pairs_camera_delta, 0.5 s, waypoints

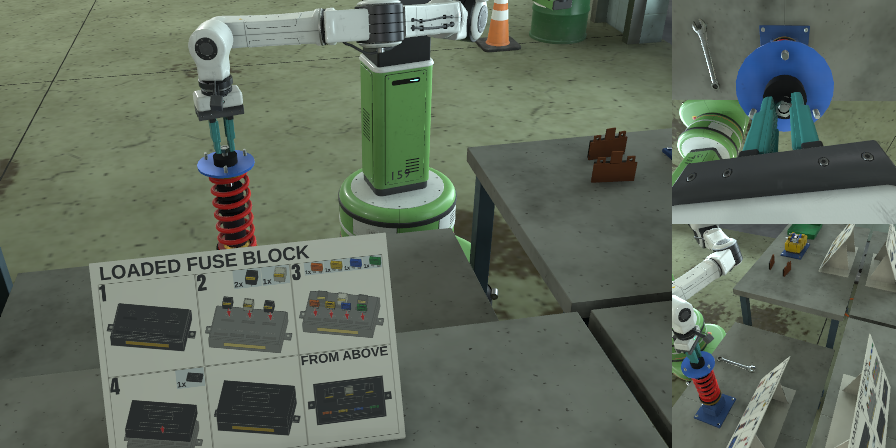R -240 -169 1581, 4 85 52, -95 20 -26, 19. Base. Camera 1079, -4 -85 -53

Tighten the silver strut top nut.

position x=+0 y=+0 z=+0 rotation rx=+0.5 ry=+14.4 rz=+9.0 grip=-19 | base forward=+0 left=+0 turn_left=+0.0
